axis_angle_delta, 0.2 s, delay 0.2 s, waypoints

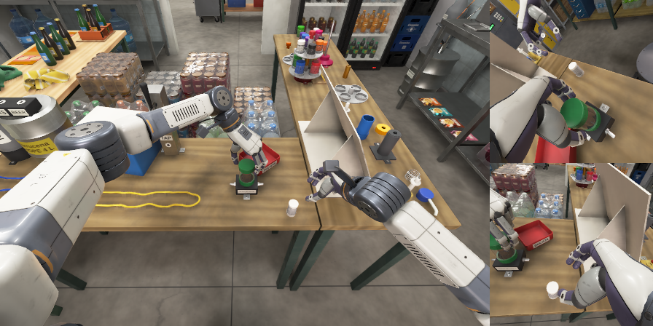R 530 -107 143, 9 49 -87, 98 -19 0, 46, tips 15 16 124, 24 77 125, 6 77 125, -10 40 66, -21 39 60. L 609 89 117, 0 0 -100, 31 95 0, 61, tips 14 -8 124, 24 -85 125, 6 -85 125, -10 -40 66, -22 -40 59. Base. Head 10 48. Camera 128 14 662, 67 11 -74, 17 -99 0

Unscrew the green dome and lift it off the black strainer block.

right position: 0.0 -0.1 0.0; rotation: 0.37 -0.87 0.34 0.8; gripper: 4.5; thumb: 0.0 0.0 0.0; middle: 0.0 0.1 0.0; ring: 0.0 -0.1 0.1; little: 0.1 0.0 0.1
left position: 0.1 -0.1 0.1; rotation: 0.00 -0.01 -1.00 34.1; gripper: 5.0; thumb: 0.1 -0.5 0.0; index: 0.0 0.5 0.0; middle: 0.0 0.5 0.0; ring: 0.0 0.0 0.0; little: 0.0 0.0 -0.1
base: 0.0 -0.1 0.0
head: -0.2 0.0
